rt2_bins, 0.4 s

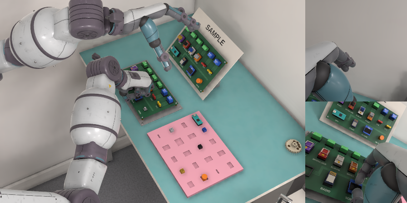R 773 -124 848, 5 4 -100, 85 -52 2, 3, tips 24 42 133, 27 74 135, 8 56 78. L 710 -326 1266, 21 -72 -66, -97 -10 -21, 119, tips 21 14 152, 30 -130 154, 6 -130 154. Base. Camera 35 -747 1988, 51 38 -77, 60 -80 0

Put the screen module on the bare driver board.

0 128 128 128 128 128 128 250 127 122 131 127 134 130 128 128 128 128 128 128 128 128 128 0 128 128 128 128 128 128 128 128 128 128 128 128
